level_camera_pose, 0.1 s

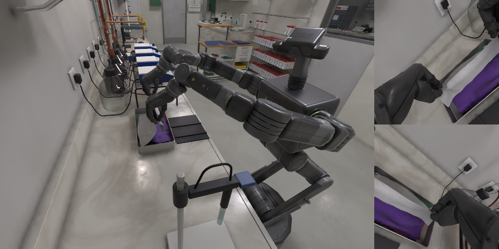R -176 402 826, -7 100 -2, -96 -8 -27, 0, tips 16 36 125, 22 49 125, 5 47 125, -13 47 122, -28 49 109. L -119 404 617, -10 100 -1, 99 10 8, 0, tips 14 -35 125, 22 -48 125, 4 -48 125, -12 -47 121, -27 -49 109. Base. Camera 547, 1 57 82, 100 -2 0
R456600457493600498404492473000t500500500i500500500m500500500r500500500l500500500 L470601404490600499599510508000t500500500i500500500m500500500r500500500l500500500 B500500500

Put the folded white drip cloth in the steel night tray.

R458604457494600499404494473000t501514495i499492497m499497499r500501500 L473605405492600499599508508000t502486496i499507497m501502498l500501500
